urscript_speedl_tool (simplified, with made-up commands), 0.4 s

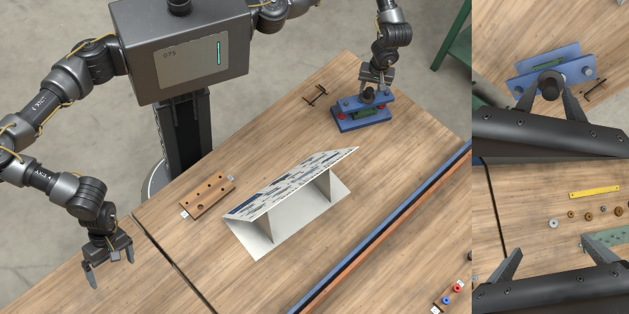R -320 1407 420, 5 91 -41, -71 -26 -65, 110. L 487 1522 1106, 0 100 0, -97 0 23, 46. Base. Camera 1679, 1 88 48, 100 -1 0

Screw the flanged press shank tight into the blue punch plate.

right: speedl(in_tool([0.000, 0.000, 0.000, 0.00, 0.00, 0.00]), a=5)
right: rq_move(0)
left: speedl(in_tool([0.001, -0.002, -0.101, 0.26, 0.03, -0.30]), a=5)
left: rq_move(148)
set_base([0.000, 0.000, 0.000])
